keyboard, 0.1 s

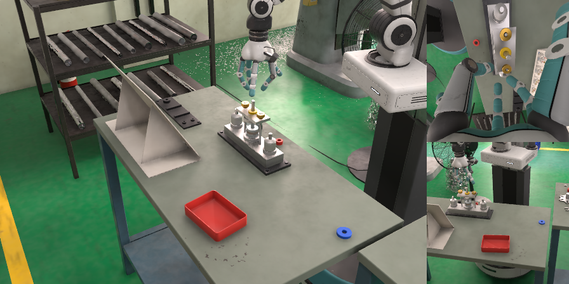R 119 634 1334, -3 99 -10, -88 2 48, 35, tips 0 -25 146, 113 -36 129, 15 20 147, -15 21 147, -113 -37 129. Base. Camera 857, -2 54 84, 100 3 0

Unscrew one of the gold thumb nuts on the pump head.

> a9 f7 w1 e2 x1
